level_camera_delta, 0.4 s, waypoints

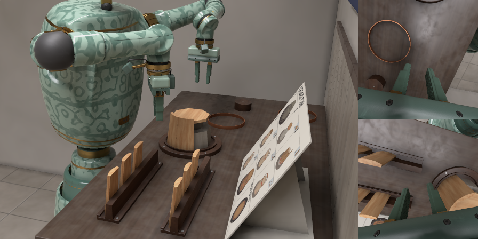R -53 422 1131, 0 100 1, -19 -1 98, 34. L 95 428 1524, -1 100 0, -96 -1 28, 30. Base. Camera 586, 1 36 93, 100 -2 0

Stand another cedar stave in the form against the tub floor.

R474504440505427503500 L500500500500500500500 B500500500
